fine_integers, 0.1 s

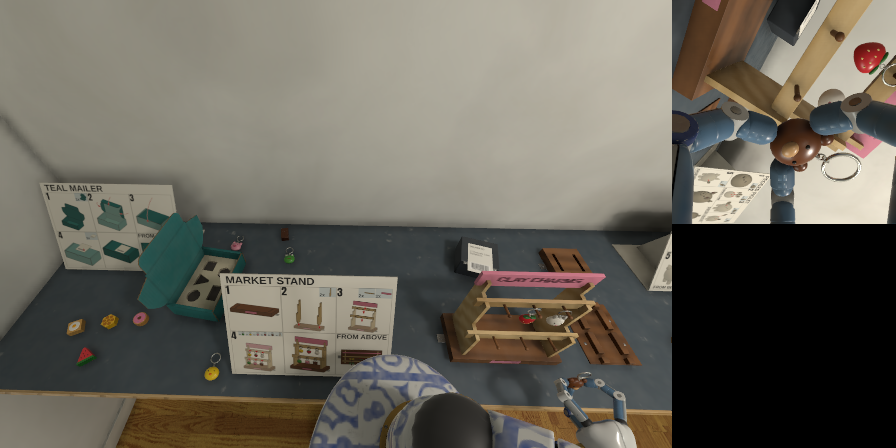R 204 -367 890, 98 2 -22, 22 1 98, 30, tips 0 -14 131, 24 13 132, -24 13 131. Base. Head 2 48. Camera 18 154 1608, 67 2 -74, 4 -100 0
20431,-36746,89005,13580,13869,11031,3009,0,-1410,13118,2420,1326,13151,-2434,1268,13148,0,0,0,350,8392

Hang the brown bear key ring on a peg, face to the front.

20899,-36735,88591,13549,13886,10995,1551,0,-1327,13070,1952,1269,12976,-2028,1231,13052,0,0,0,353,8394
